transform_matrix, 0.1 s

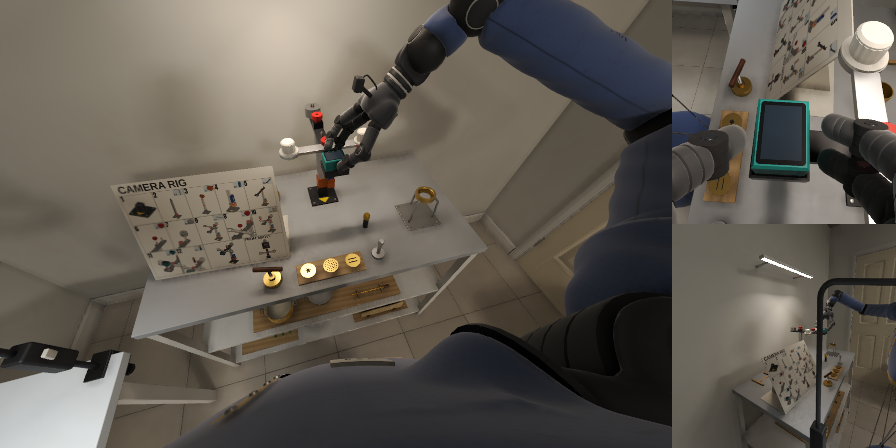R 595 -134 334, -4 65 -76, 100 5 -1, 57, tips 0 -41 176, 15 38 178, -15 39 178. Base. Camera 129 -24 662, 61 -13 -78, -22 -98 0
matrix: -0.031 0.999 -0.036 0.595 0.755 0.047 0.654 -0.134 0.655 -0.007 -0.756 0.334; gripper: 0.057; thumb: 0.000 -0.041 0.176; index: 0.015 0.038 0.178; middle: -0.015 0.039 0.178
base: 0.000 0.000 0.000

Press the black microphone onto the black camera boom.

matrix: -0.031 0.999 -0.036 0.595 0.755 0.047 0.654 -0.137 0.655 -0.007 -0.756 0.342; thumb: 0.000 -0.040 0.176; middle: -0.015 0.038 0.178
